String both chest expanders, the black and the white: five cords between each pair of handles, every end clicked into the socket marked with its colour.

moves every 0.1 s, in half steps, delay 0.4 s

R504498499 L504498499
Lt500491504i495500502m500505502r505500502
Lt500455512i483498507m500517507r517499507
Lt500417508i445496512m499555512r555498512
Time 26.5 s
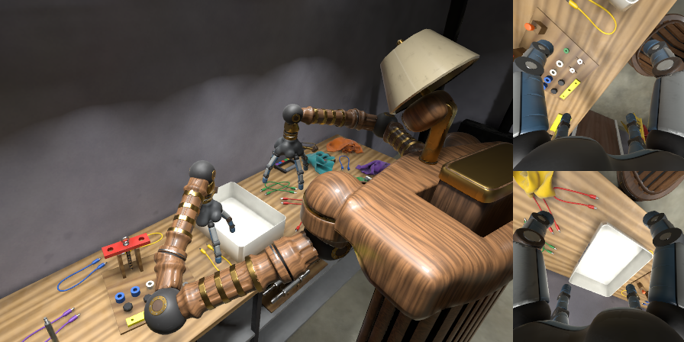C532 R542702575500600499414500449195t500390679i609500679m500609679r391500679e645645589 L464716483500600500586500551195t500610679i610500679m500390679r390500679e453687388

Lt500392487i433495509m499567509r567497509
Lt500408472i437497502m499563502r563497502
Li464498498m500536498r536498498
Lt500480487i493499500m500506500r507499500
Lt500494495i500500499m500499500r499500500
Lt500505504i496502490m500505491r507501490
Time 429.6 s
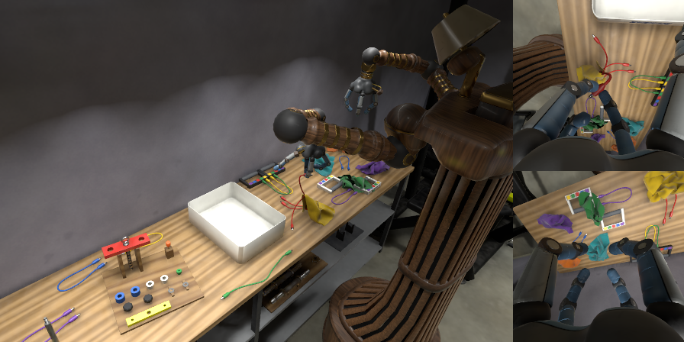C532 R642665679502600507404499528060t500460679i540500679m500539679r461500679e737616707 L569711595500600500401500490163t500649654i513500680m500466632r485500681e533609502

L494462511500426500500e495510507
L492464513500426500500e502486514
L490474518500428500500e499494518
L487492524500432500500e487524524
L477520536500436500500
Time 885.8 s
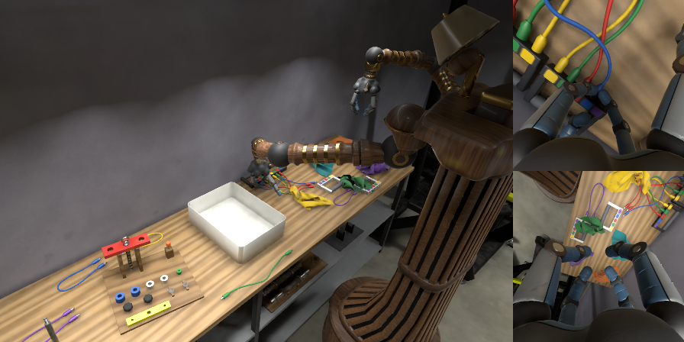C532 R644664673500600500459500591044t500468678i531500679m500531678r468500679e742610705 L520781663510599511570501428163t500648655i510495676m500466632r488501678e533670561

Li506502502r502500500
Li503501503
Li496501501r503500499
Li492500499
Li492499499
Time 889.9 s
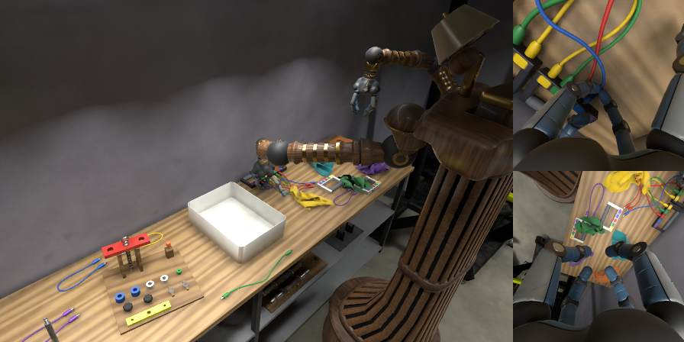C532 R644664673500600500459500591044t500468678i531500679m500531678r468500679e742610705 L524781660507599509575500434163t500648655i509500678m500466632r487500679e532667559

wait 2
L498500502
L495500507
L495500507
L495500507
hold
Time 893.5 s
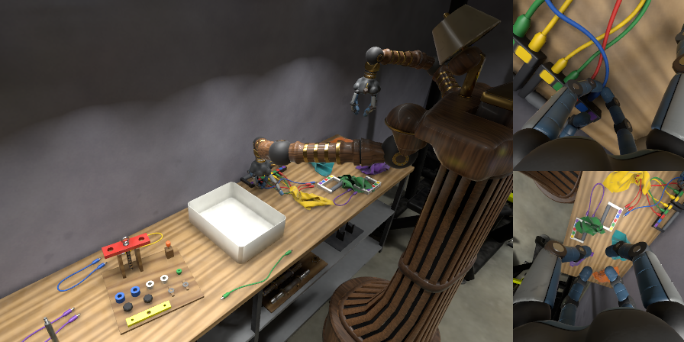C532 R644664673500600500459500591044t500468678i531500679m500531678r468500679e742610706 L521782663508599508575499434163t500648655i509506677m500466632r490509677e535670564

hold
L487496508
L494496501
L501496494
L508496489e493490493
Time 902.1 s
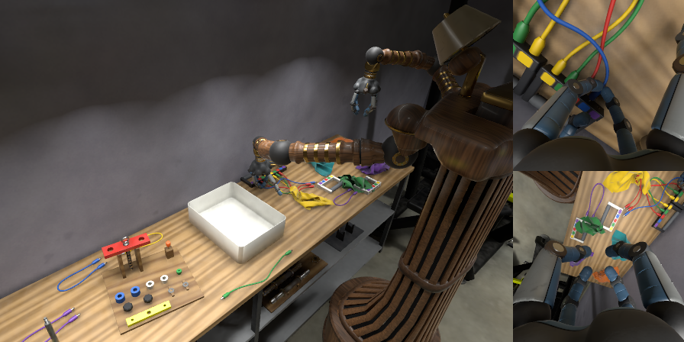C532 R644664673500600500459500591044t500468678i531500679m500531678r468500679e742610705 L521781664508599507570499428163t500648655i509508677m500466632r489509678e535670565

hold
hold
hold
hold
L494504501
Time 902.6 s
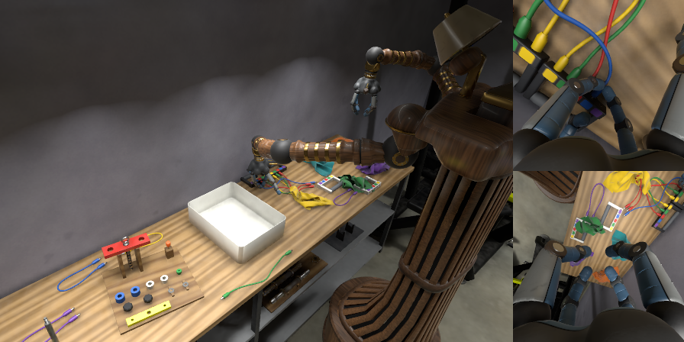C532 R644664673500600500459500591044t500468678i531500679m500531678r468500679e742610706 L519781666509599507570499428163t500648655i509512677m500466632r489512678e536670568

L503502493
L508502489502498502500
L510502486
L507502491
hold
hold
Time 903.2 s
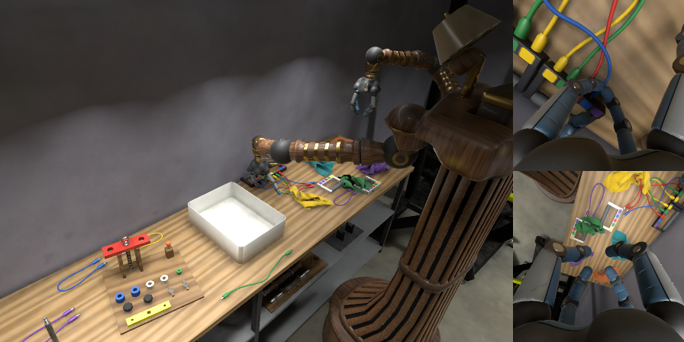C532 R644664673500600500459500591044t500468678i531500679m500531678r468500679e742610706 L520781665508599507570499428163t500648655i509508677m500466632r489508679e535669566

hold
Li506500501r493500501
Li508500501r492500501
hold
Li508499501r492500501
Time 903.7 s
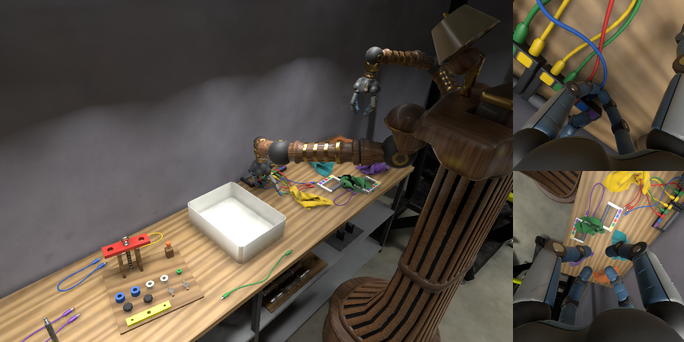C532 R644664673500600500459500591044t500468678i531500679m500531678r468500679e742610706 L522781663508599508571500429163t500648655i509500677m500466632r489500679e534669563

Li506499500r499500500
Li505498500r502500500
Li502498501r505500499
Li497498501r505500499
Li492498499r502500500
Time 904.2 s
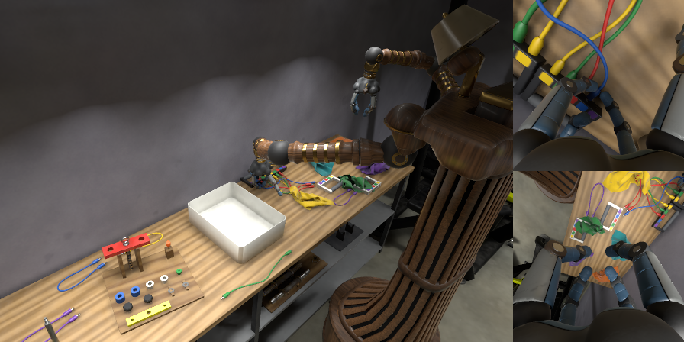C532 R644664673500600500459500591044t500468678i531500679m500531678r468500679e742610705 L521781663508599508571500429163t500648655i517500677m500466632r481500679e534669563

Li492499499
Li492500499r499500500
Li493501499r499500500
Lr499500499
Li498501497
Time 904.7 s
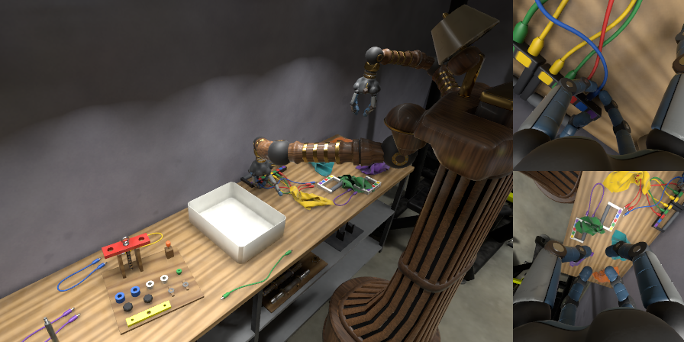C532 R644664673500600500459500591044t500468678i531500679m500531678r468500679e742610705 L522781663508599508570500429163t500648655i515499677m500466632r485500679e534669563

L503500495i505501500r502500498
L507498493i508501501r505500497
L509498493i508500501r506500498
L507496493i503500500r502500500
Li499499500r499500501
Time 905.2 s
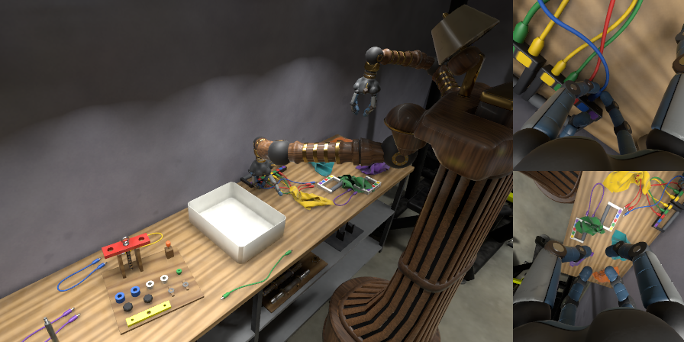C532 R644664673500600500459500591044t500468678i531500679m500531678r468500679e742610705 L522781663508599508570500429163t500648655i510500677m500466632r482500679e534669563

Li497500500
Li497500501r497500501
Li499500501
hold
hold
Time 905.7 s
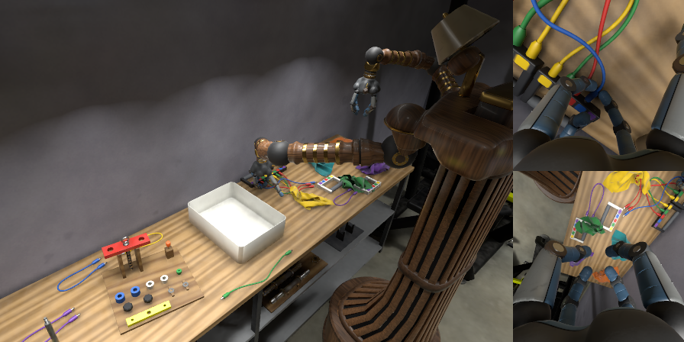C532 R644664673500600500459500591044t500468678i531500679m500531678r468500679e742610705 L523781662508599508570500429163t500648655i517500678m500466632r486500678e533669561

Lr499500500
hold
hold
L504498497
L505498495500498500500
L505498495
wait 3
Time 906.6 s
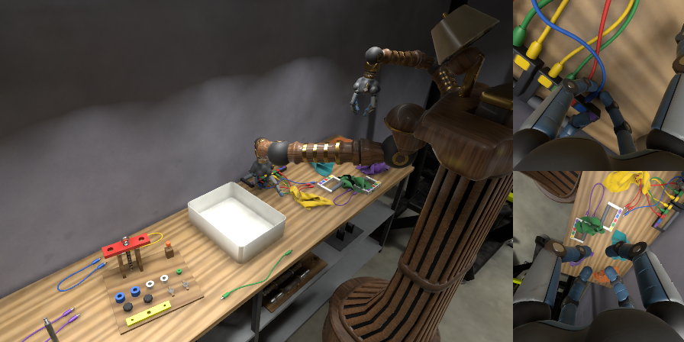C532 R644664673500600500459500591044t500468678i531500679m500531678r468500679e742610705 L523781662508599508570500429163t500648655i515500679m500466632r483500679e533669561

Li490500497r508500499
hold
Lr509500498
Lr508500497
hold
hold
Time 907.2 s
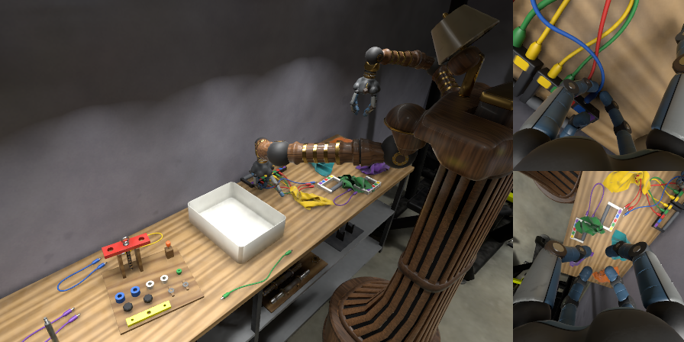C532 R644664673500600500459500591044t500468678i531500679m500531678r468500679e742610705 L523781661508599508571500430163t500648655i511500678m500466632r486500679e533669561

Li492500495
Li488500493
Li484499490
Li484499490
Li484499489r507500496
Li484499489
Li485499490
hold
L500500502i490499494
L501500506i492499496
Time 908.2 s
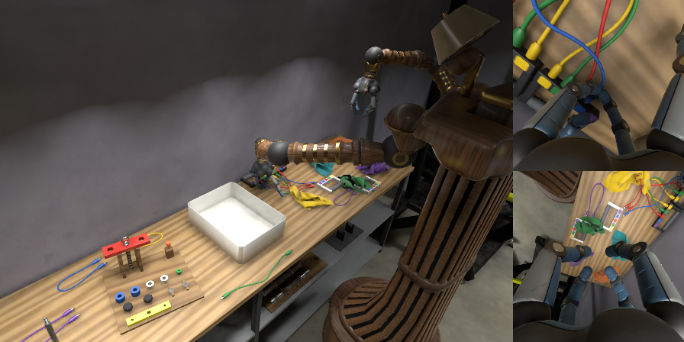C532 R644664673500600500459500591044t500468678i531500679m500531678r468500679e742610705 L523781661508599508571500430163t500648655i506500676m500466632r487500680e533669561

L499500506i495499498r511500495
L495500507i498498500r516499492
L491502505500502500500i501496501
L491502505i504493501e507500519
L495500505502502502500i505489501r513497492e504500514
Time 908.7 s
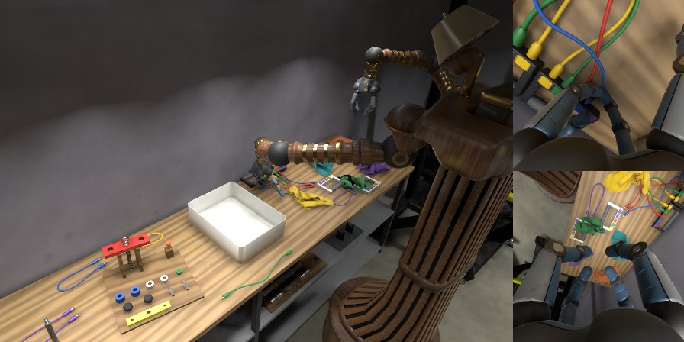C532 R644664673500600500459500591044t500468678i531500679m500531678r468500679e742610705 L523781662508599508571500430163t500648655i502501674m500466632r485501680e533669561

Li504488500
hold
Li500488500
Li487492491r512497492
Li484497489r516496489
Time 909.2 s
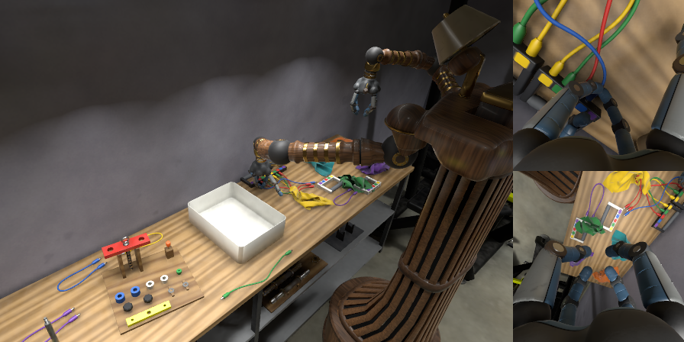C532 R644664673500600500459500591044t500468678i531500679m500531678r468500679e742610705 L522781662508599507570499429163t500648655i506505676m500466632r491503678e534668563

hold
Li485497490
hold
Li486496490
hold
Li486495491
hold
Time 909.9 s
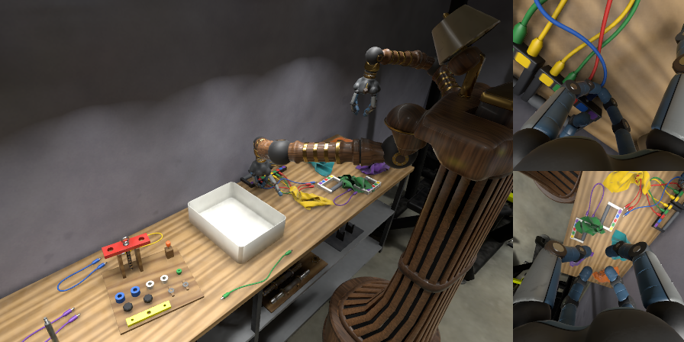C532 R644664673500600500459500591044t500468678i531500679m500531678r468500679e742610705 L522781663508599507570500428163t500648655i508502676m500466632r493504676e534668563

hold
L502500502
L506500497
L507500495
L507500495
hold
L504500499
L504500499
hold
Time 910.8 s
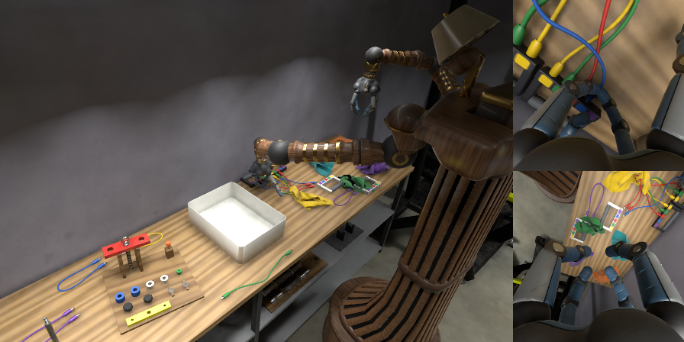C532 R644664673500600500459500591044t500468678i531500679m500531678r468500679e742610706 L522781662508599508570500429163t500648655i509499676m500466632r494501676e533668562

hold
Li504500500r497500500
Li508500501r492500501
Lr492499501
Li509500501r492499501
